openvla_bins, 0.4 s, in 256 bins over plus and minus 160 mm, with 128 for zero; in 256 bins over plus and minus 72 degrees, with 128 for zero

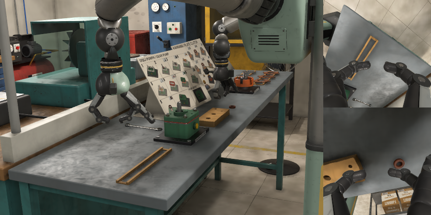R 275 -45 1932, 5 96 26, 59 -24 77, 40, tips 0 -30 129, 23 98 133, 0 28 130, -23 103 129. L -130 44 1175, 3 97 25, -100 4 -5, 24, tips 0 22 129, 23 -102 129, 0 -20 130, -23 -101 131. Base. Camera 511, -4 -97 -25

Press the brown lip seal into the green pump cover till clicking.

177 132 161 127 130 129 81 128 128 128 128 128 128 128 128 128 128 128 128 128 128 128 128 128 128 49 128 128 128 128 128 128 128 128 128 128 128 128 128 128 128
